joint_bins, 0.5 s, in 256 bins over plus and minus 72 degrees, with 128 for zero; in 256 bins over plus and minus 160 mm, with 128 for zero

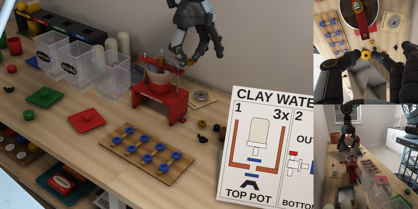R joints -11 35 -12 92 8 55 8, 770 32 248, -1 0 -100, 98 -21 -1, 23, tips 0 -23 175, 30 94 177, 0 22 177, -30 98 175. Torso joints 494. Camera 22 -457 728, 62 51 -59, 64 -76 2

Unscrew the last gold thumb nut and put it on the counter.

136 153 132 107 130 124 117 13 128 128 128 128 128 128 128 128 128 128 128 128 128
